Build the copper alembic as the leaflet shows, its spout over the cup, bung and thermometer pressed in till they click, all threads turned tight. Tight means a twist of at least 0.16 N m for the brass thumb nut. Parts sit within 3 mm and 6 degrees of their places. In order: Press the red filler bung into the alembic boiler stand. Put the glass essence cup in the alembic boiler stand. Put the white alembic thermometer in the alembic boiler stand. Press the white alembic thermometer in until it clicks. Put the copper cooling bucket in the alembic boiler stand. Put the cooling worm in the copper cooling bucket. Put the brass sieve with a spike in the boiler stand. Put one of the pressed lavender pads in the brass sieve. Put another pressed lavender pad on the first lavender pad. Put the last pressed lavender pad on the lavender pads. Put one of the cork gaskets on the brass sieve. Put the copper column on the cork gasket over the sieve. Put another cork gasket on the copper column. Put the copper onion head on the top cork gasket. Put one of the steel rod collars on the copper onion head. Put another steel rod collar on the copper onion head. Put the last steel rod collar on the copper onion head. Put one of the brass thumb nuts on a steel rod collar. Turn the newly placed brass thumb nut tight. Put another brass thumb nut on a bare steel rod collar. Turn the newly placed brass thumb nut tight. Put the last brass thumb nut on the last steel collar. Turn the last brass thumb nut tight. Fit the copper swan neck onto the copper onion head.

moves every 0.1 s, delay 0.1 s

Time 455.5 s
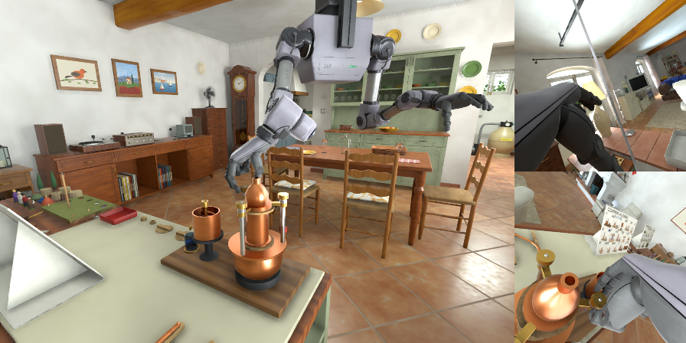C514 R492554413501600500402501482027t513526624i522568625m505569626r489540559l473538554e521510497 L675512468490571430469565570096t515512623i526395624m505394625r484394622l460398603e648520591

R499499500499442500500t501500500i500501500r500500504l500499503
R500499500499441500500t502503500i500498500m500495499r500500507l500499506
R500499500499441499500t502504500i500496500m500494499
R500499500499466499500r500500503
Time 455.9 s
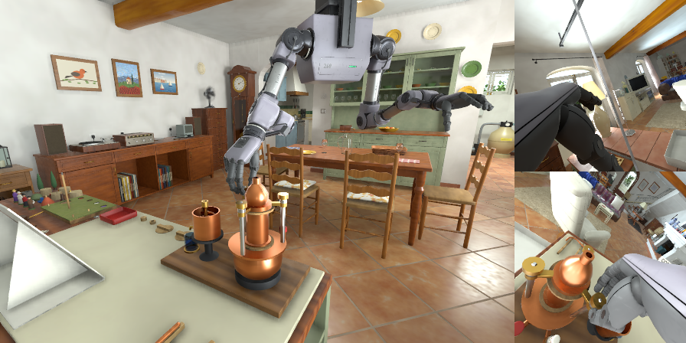C514 R492554413500600501456501410024t515527624i522566625m505566625r489540566l473537559e499511517 L675512468490571430469565570096t515512623i526395624m505394625r484394622l460398603e648520591

R499498499499510499500t500498500i500496500m500498500
R501500499500544499500t500502500i500499500
R501500499500558500500t501509498i500497499m500497499r500500498l500500498
R500500500500559501500t501516496i500494498m500493497r500500497
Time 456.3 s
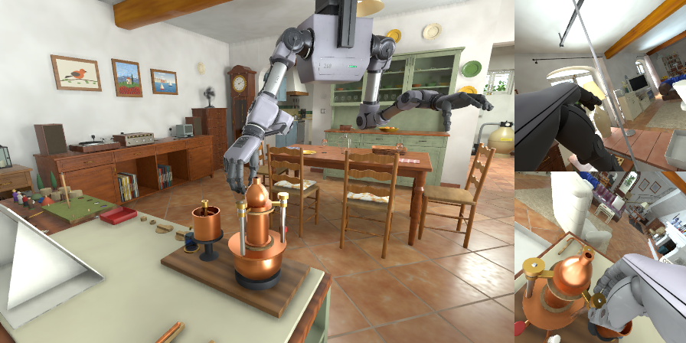C514 R491554413501600500425501434021t515528624i522564625m505565625r489540566l473537559e508513512 L675512468490571430469565570096t515512623i526395624m505394625r484394622l460398603e647520591

R500500499500560501500t502516496i499493498m500492497r500500497l500500497
R500500499500559501500t504516496i499492498m500491497r500500497
R500499500501560501500r500500497l500500498
R500499500501557501500t503508498i500497499m500495498r500500499
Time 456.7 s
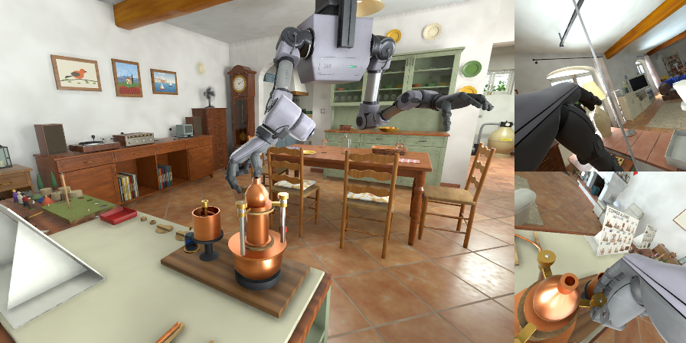C514 R491554412501600498401501512019t512529624i522563625m505565626r489540562l473537556e523507492 L675512468491571430469565570096t515512623i526395624m505394625r484394622l460398603e647520591

R500499501501556500500t501500500i500501500m500499500r500500502l500500501
R501500503501541500500t499498500i500502500m500499499
R501500501501503500500i500501500m500500499
R501500501501468500500t500499500i500501500m500500499
